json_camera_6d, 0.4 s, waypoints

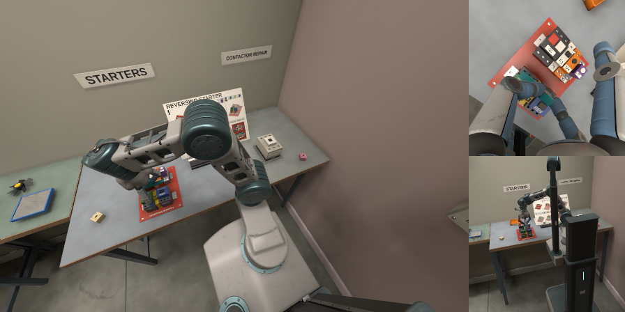R -352 102 632, -11 38 92, 92 -30 24, 17, tips 0 -17 156, 99 0 155, 0 19 157, -99 0 155. Base. Camera 696, 0 -63 -78
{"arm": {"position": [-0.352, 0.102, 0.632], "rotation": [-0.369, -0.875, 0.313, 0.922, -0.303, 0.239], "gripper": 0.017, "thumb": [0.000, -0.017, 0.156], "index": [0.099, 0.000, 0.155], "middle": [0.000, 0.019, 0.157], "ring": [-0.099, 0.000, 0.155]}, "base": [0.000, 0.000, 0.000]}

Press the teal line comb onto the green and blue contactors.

{"arm": {"position": [-0.353, 0.107, 0.637], "rotation": [-0.369, -0.876, 0.312, 0.922, -0.301, 0.243], "gripper": 0.002, "thumb": [0.000, 0.008, 0.140], "index": [0.099, 0.000, 0.156], "middle": [0.000, -0.020, 0.128], "ring": [-0.097, 0.000, 0.156]}, "base": [0.000, 0.000, 0.000]}
